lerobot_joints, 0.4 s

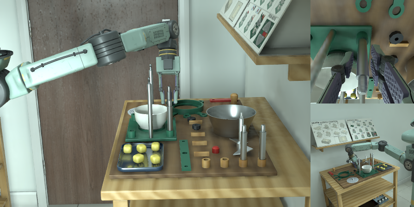R joints 3 108 -99 70 -79 108 -26, 753 242 98, 0 -36 -93, 100 0 1, 30. Torso joints 618. Base. Camera 741 -1438 589, -2 96 -29, 100 1 -3
{"j1.pos": 2.7, "j2.pos": 108.2, "j3.pos": -98.6, "j4.pos": 69.6, "j5.pos": -79.4, "j6.pos": 107.7, "j7.pos": -25.9, "grip.pos": 25, "t1.pos": 617.8, "forward.pos": 0.0, "left.pos": 0.0, "turn_left.pos": 0.0}

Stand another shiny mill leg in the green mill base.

{"j1.pos": -5.3, "j2.pos": 109.2, "j3.pos": -99.3, "j4.pos": 58.4, "j5.pos": -80.1, "j6.pos": 110.6, "j7.pos": -29.7, "grip.pos": 29, "t1.pos": 617.8, "forward.pos": 0.0, "left.pos": 0.0, "turn_left.pos": 0.0}
